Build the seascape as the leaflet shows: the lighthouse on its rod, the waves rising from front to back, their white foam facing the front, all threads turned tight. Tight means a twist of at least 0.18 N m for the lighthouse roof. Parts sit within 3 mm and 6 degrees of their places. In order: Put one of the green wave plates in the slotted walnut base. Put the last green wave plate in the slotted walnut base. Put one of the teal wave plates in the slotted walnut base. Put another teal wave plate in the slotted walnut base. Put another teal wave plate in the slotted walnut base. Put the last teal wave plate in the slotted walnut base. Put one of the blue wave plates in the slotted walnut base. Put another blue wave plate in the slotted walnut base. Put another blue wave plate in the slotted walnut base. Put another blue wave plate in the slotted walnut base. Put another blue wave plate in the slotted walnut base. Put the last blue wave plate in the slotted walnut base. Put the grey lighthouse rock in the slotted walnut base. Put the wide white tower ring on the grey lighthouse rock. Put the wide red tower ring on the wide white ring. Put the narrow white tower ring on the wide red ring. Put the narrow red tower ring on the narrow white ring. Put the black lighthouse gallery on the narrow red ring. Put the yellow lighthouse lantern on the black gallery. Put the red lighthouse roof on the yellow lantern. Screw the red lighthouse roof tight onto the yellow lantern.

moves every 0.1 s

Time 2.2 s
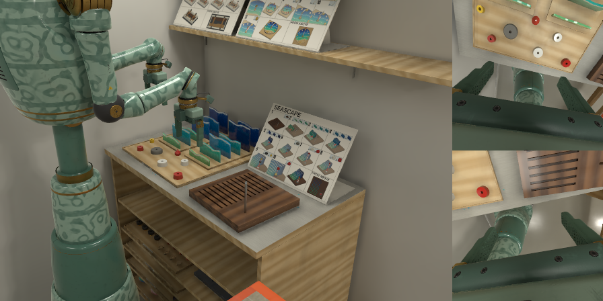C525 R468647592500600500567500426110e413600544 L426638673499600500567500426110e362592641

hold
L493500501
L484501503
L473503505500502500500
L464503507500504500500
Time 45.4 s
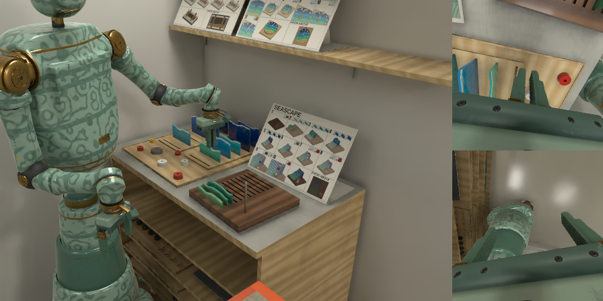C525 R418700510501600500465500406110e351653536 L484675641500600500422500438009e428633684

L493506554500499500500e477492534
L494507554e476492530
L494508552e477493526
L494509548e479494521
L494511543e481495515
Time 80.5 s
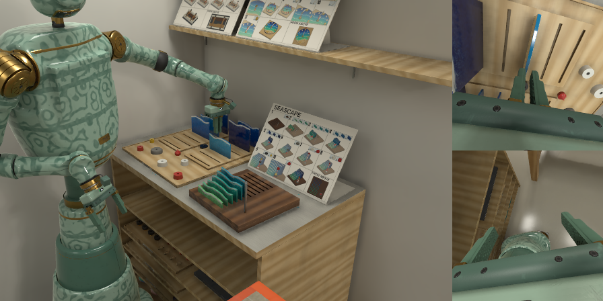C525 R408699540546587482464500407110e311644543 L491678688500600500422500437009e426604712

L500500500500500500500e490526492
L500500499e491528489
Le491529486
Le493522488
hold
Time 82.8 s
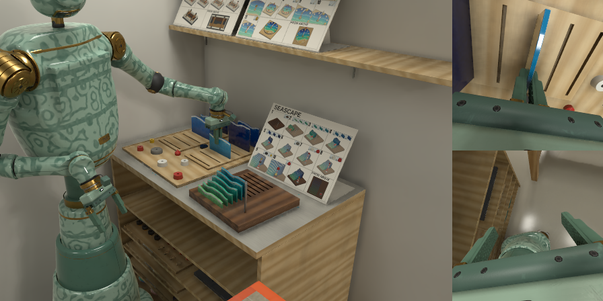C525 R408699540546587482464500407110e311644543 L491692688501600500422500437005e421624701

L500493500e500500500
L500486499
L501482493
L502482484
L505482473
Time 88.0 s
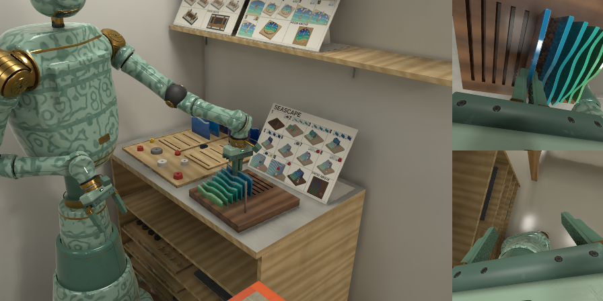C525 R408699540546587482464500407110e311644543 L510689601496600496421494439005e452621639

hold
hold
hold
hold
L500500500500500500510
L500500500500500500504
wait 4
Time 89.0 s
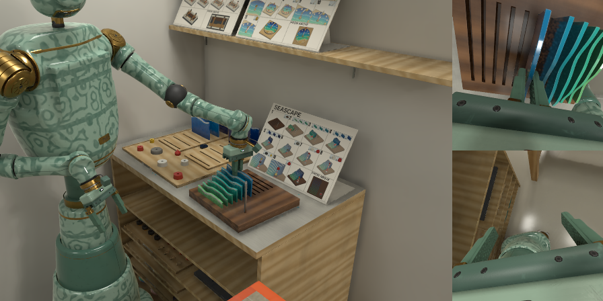C525 R408699540546587482464500407110e311644543 L510689601496600496421494439009e452620639

L499498500503500497500
L498494499505500494500
L498481499
L498469501
L498470509
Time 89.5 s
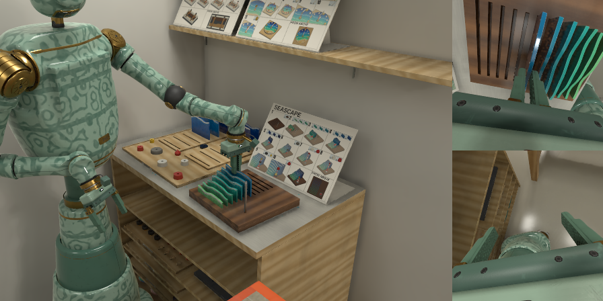C525 R408699540546587482464500407110e311644543 L510682600501600501421501439009e451622642

L496481518
L494488529
L492491538
L490492546
L490493551500499501500
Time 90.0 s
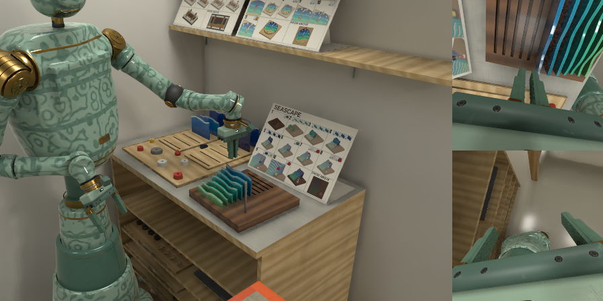C525 R408699540546587482464500407110e311644543 L506674617502600501421502439009e447626658

L490494553
L489494554
L489494554
L489495554
L489496554
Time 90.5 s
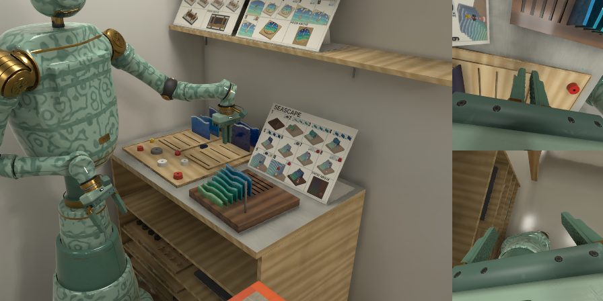C525 R408699540546587482464500407110e311644543 L500671645501600501421501439009e439625682

L489495554e480491538
L489494554500499500500
L489494553
L489494553
L488495553e479485528
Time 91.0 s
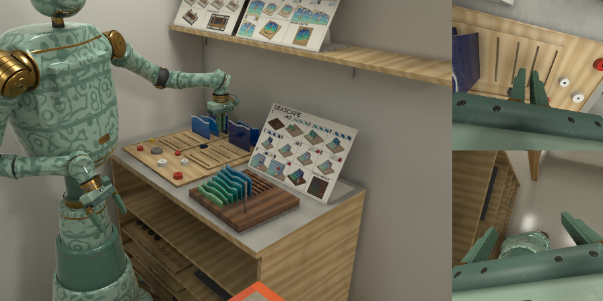C525 R408699540546587482464500407110e311644543 L494668673502600500422501438009e428618702

L488498552500499501500e478487524
L488501553e478489520
L488502553e479491517
L488503553e480493514
L488504553e483496510
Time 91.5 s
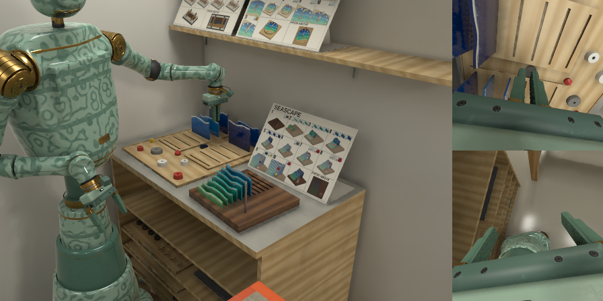C525 R408699540546587482464500407110e311644543 L488668701501600500422500438009e416613712

L489503553e486498507
L489504553e489499505
L489505553e492500503
L488506553
L489507552501499500500
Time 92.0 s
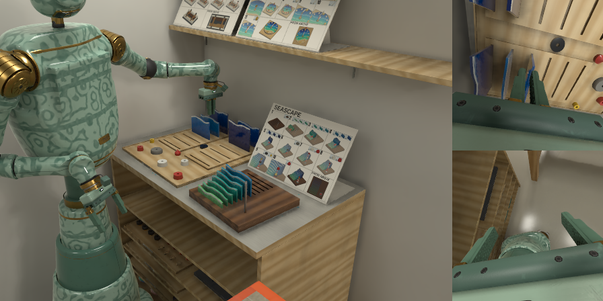C525 R408699540546587482464500407110e311644543 L482670730501600500422500438009e410612715

L490509548
L491510543
L493511533
L495511523
L498507512
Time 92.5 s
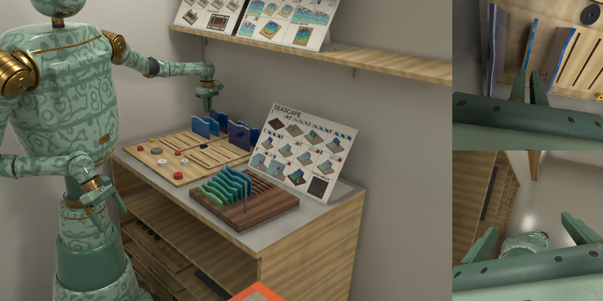C525 R408699540547587482464500407110e311644543 L477675750501600500422500437009e414610714

hold
L500500500
hold
L500501499500500500513
L501511499
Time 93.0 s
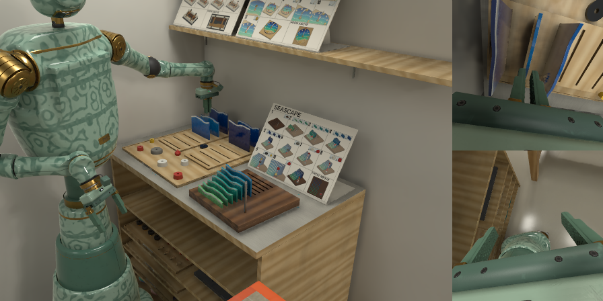C525 R408699540546587482464500407110e311644543 L477676751501600500422501437009e415610714

L501524500
L501528500500500501500
L501525499
L500516499
hold
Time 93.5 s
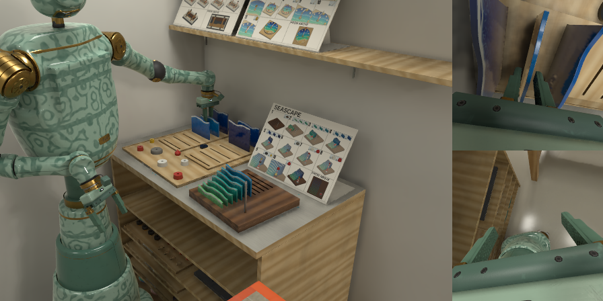C525 R409699540546587482464500407110e311644543 L477688751500600500422500437022e421613709

hold
hold
L500500500500500500478
hold
hold
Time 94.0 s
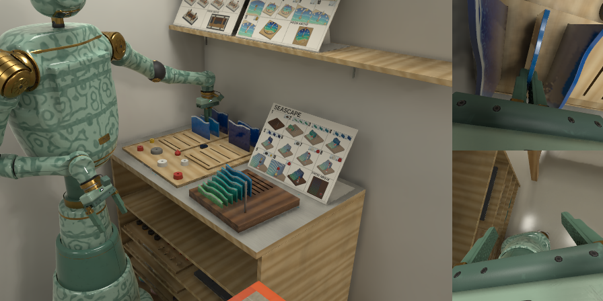C525 R408699540546587482464500407110e311644543 L477688751500600500422500437005e421613709

hold
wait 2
L500493500
L500484499
L501472496
L503462490
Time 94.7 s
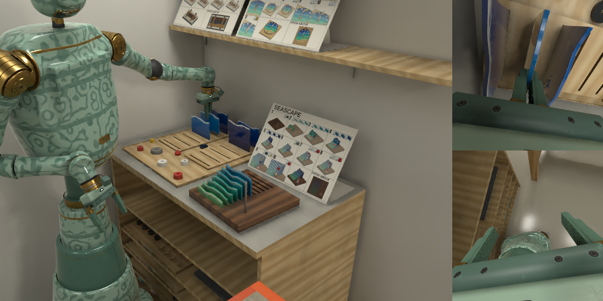C525 R408699540546587482464500407110e311644543 L478680750500600501422500437005e418612712

L507458479
L511458469
L514462460
L515467455
L515473452
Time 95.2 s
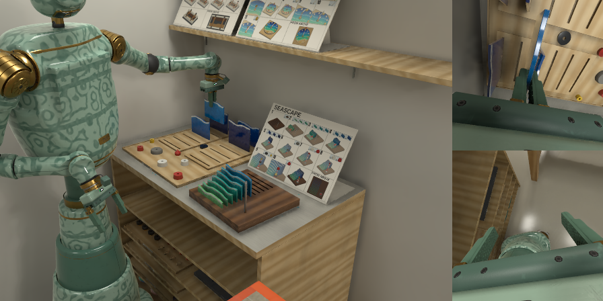C525 R408699540546587482464500407110e311644543 L484661731500600501422501437005e413607717

L515478449
L515482447499501500500
L514486445
L514490444e518492495
L513494444e520500490
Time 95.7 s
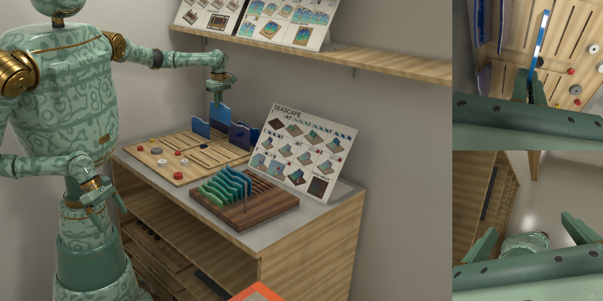C525 R408699540546587482464500407110e311644543 L491654706500600501422500438005e420601716

L512497444e522508485
L512500443
L512504443
L511506443499501499500
L511508444
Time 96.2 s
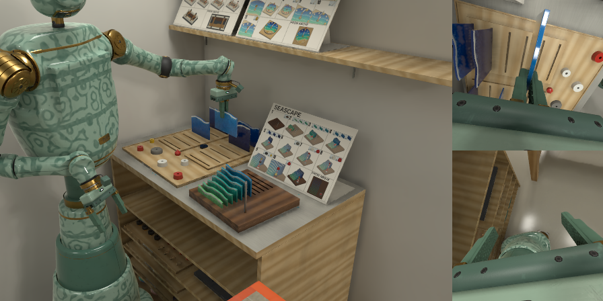C525 R408699540546587482464500407110e311644543 L498656673500600500421500438005e432608706

L511509445
L511510445e522520462
L511511445e520519459
L510511445e519516458
L511512446500501500500
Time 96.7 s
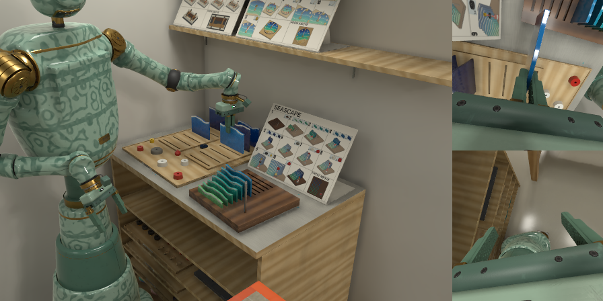C525 R408699540546587482464500407110e311644543 L504662644500600500421500438005e444617685

L511513446
L511513446
L511515447
L512516449
L511517452
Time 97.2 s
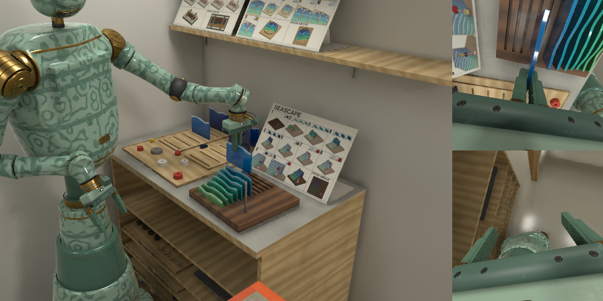C525 R408699540546587482464500407110e311644543 L511671616499600500421500439005e452620660

L510517457
L508517468
L505516479
L502511490500500499500
hold
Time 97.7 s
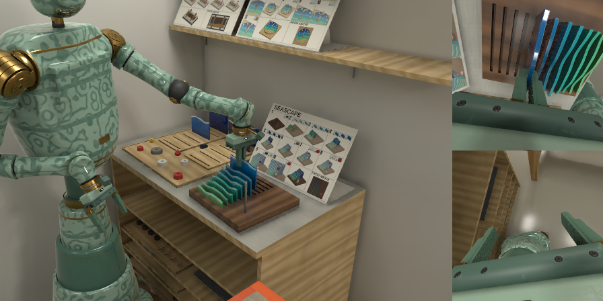C525 R408699540546587482464500407110e311644543 L514678603500600501421500439005e454617643

hold
hold
hold
hold
L500501500499500499500
L499503500498500498500
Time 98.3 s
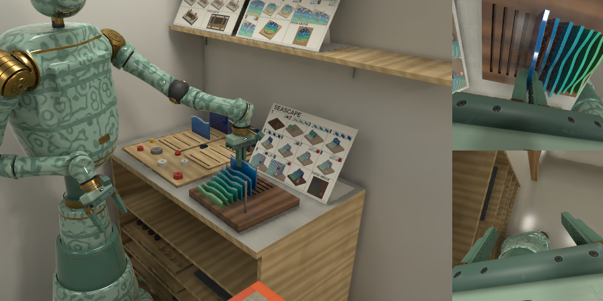C525 R408699540546587482464500407110e311644543 L514679603501600500421501439005e454618644

L499504501497500498500
L499504501497500499500
L499505501498500499500
L499505500
L500504500
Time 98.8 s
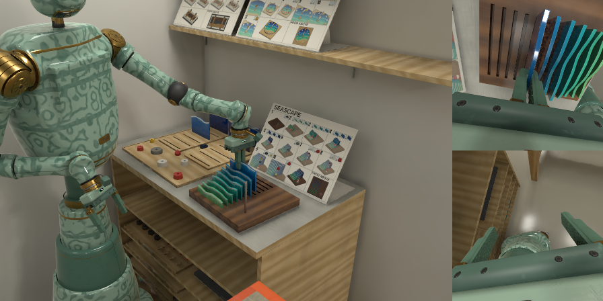C525 R408699540546587482464500407110e311644543 L514681604503600496421500439005e453620646

L500504500
L499505500
L498505502
L499504502
L500504501
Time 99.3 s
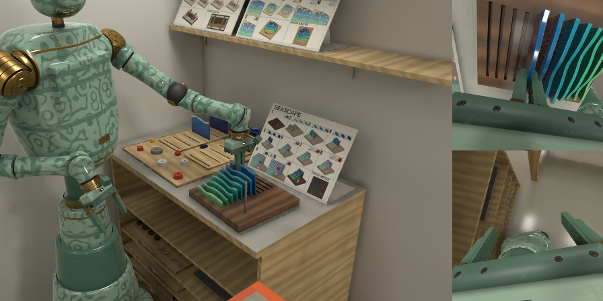C525 R408699540546587482464500407110e311644543 L513684604503600496421500439005e452621646

L500505500501500501500
L501504499502500503500
L502503499501500504500
L503502500500500504500
L502501500499500504500
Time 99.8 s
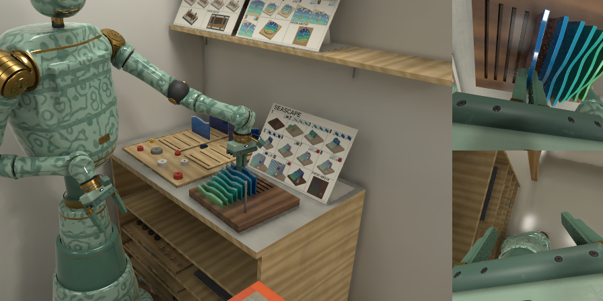C525 R408699540547587482464500407110e311644543 L514686604497600497421496439005e454618641

L501501500
L501501500500500500500
hold
hold
L500501500500500500510
L500501501500500500504
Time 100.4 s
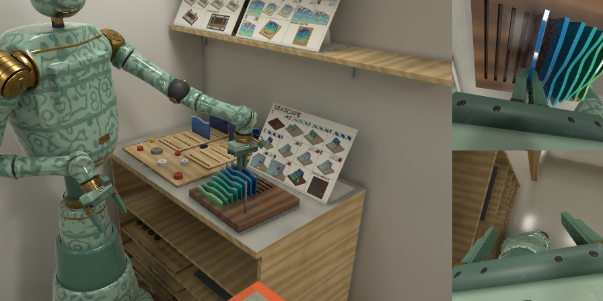C525 R408699540547587482464500407110e311644543 L515686604496600497421495439005e455616639

hold
hold
hold
hold
L498498499502500497500
L497493498504500495500
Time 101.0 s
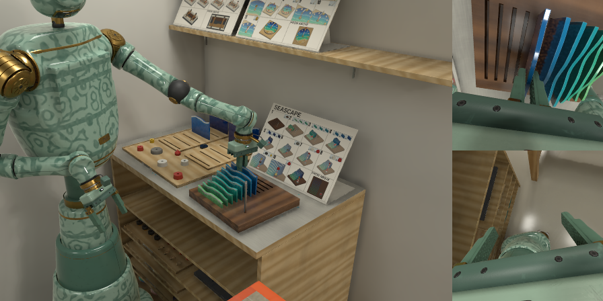C525 R408699540546587482464500407110e311644543 L514686604497600498421497439009e454617640

L497481498503500496500
L498470501
L497466516
L495469531
L492473543
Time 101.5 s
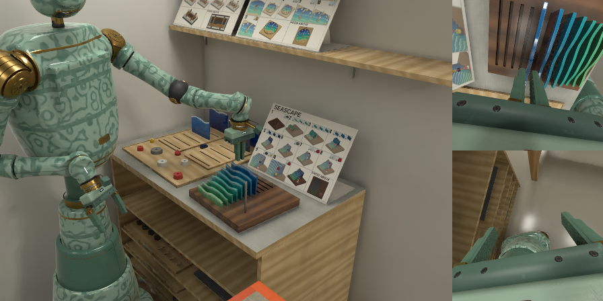C525 R408699540546587482464500407110e311644543 L513674607501600501421502439009e453620651

L491474549
L491476552
L490477552
L489480553500499501500
L489482554
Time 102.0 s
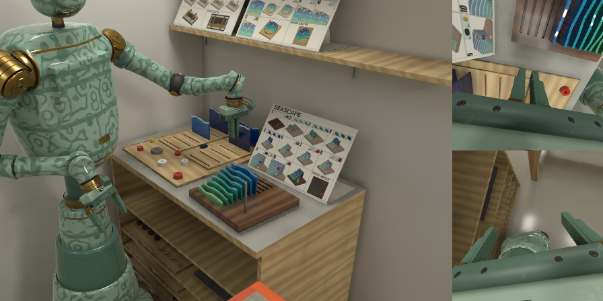C525 R408699540546587482464500407110e311644543 L508660636502600501421502439009e448618676

L488483554
L487485554e482487542
L486488554e479487540
L485490555500499502500e477485539
L484493555
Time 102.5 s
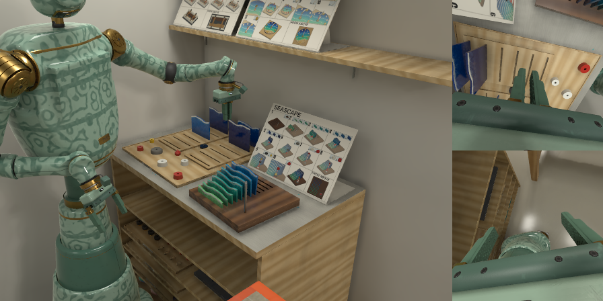C525 R408699540546587482464500407110e311644543 L500652665501600501421501438009e438611699

L482497555
L481500554e468483533
L480503553e468485528
L479506552500499500500e467490523
L479509551e467499517
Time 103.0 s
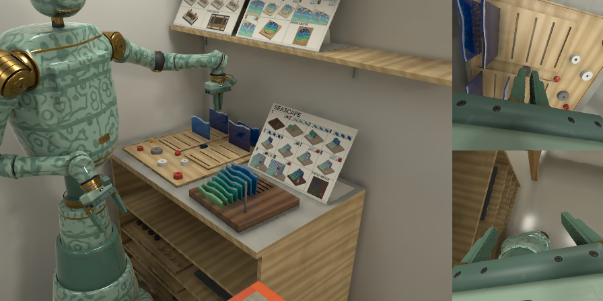C525 R408699540547587482464500407110e311644543 L490653693501600500422501438009e421603715

L478512551e469509510
L477514551e470517504
L475517550
L475519549
L475521547
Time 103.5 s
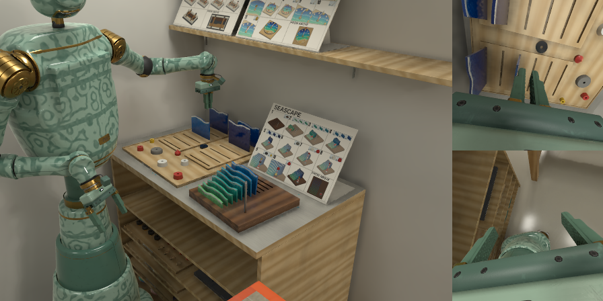C525 R408699540546587482464500407110e311644543 L478660719501600500422501438009e405611717

L476523545
L477524541500499501500
L480524535
L485522526
L490518517
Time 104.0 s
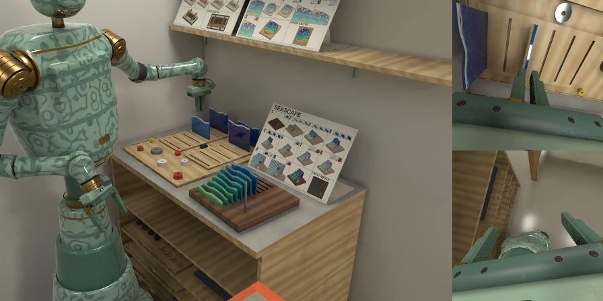C525 R408699540547587482464500407110e311644543 L467671740500600499422500437009e399617715

L495511508
L498504502
hold
hold
L500514499500500500513
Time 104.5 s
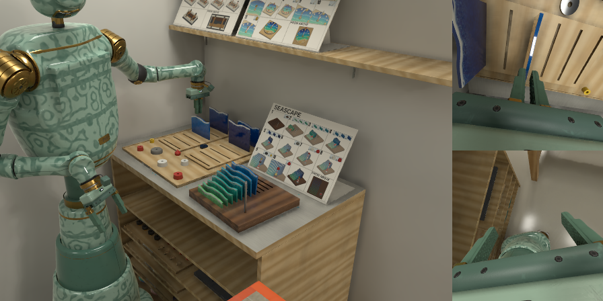C525 R408699540546587482464500407110e311644543 L466674742500600500422500437009e399618714

L501527500
L501530500
L500524499501500500500
L499514499
hold
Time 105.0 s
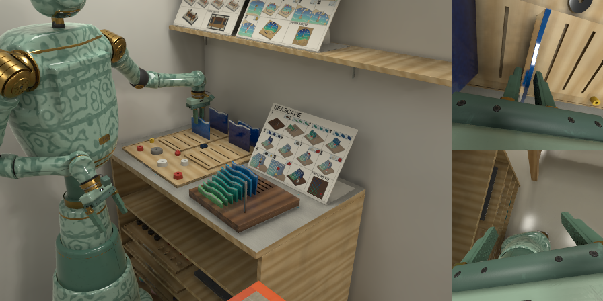C525 R408699540546587482464500407110e311644543 L466686742500600500422500437022e401622711

L500500500
hold
L500499500500500500478
hold
hold
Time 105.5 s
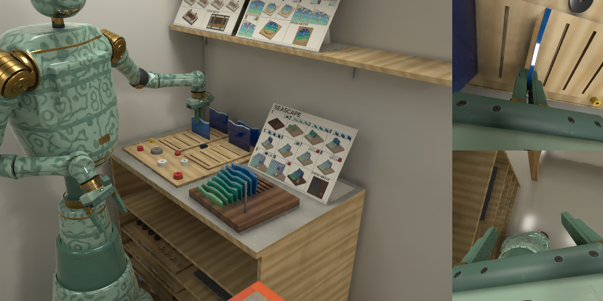C525 R408699540546587482464500407110e311644543 L466686742500600500422500437005e401622711

hold
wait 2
L500493500e500500499
L501486498
L503484491
L506486482
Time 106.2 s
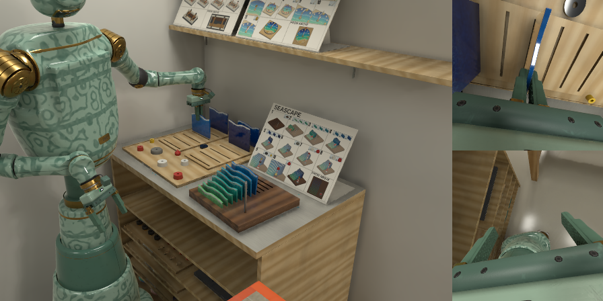C525 R408699540546587482464500407110e311644543 L467681740500600501422501437006e400621711

L511488470
L515489461
L517489454
L518490449
L519491447
